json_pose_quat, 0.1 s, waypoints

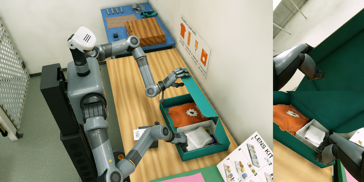R 490 -263 75, 8 0 -100, 100 -2 8, 0, tips 17 39 123, 24 53 125, 6 55 124, -13 55 121. L 621 7 319, 97 2 -24, -24 0 -97, 51, tips 16 -14 123, 27 -81 125, 6 -81 125, -16 -81 121. Base. Camera 150 -935 1214, 12 71 -69, 97 -23 -6
{"right": {"position": [0.490, -0.263, 0.075], "rotation": [0.026, 0.712, 0.701, 0.027], "gripper": 0.000, "thumb": [0.017, 0.039, 0.123], "index": [0.024, 0.053, 0.125], "middle": [0.006, 0.055, 0.124], "ring": [-0.013, 0.055, 0.121]}, "left": {"position": [0.621, 0.007, 0.319], "rotation": [0.441, -0.561, 0.551, -0.433], "gripper": 0.051, "thumb": [0.016, -0.014, 0.123], "index": [0.027, -0.081, 0.125], "middle": [0.006, -0.081, 0.125], "ring": [-0.016, -0.081, 0.121]}, "base": [0.000, 0.000, 0.000]}

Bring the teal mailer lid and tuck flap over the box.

{"right": {"position": [0.489, -0.263, 0.076], "rotation": [0.026, 0.710, 0.703, 0.025], "thumb": [0.020, 0.055, 0.117], "index": [0.023, 0.044, 0.121], "middle": [0.006, 0.050, 0.122], "ring": [-0.013, 0.054, 0.120]}, "left": {"position": [0.621, 0.007, 0.318], "rotation": [0.441, -0.561, 0.553, -0.430], "gripper": 0.049, "thumb": [0.017, -0.014, 0.123], "index": [0.027, -0.079, 0.124], "middle": [0.006, -0.078, 0.124], "ring": [-0.016, -0.079, 0.121]}}
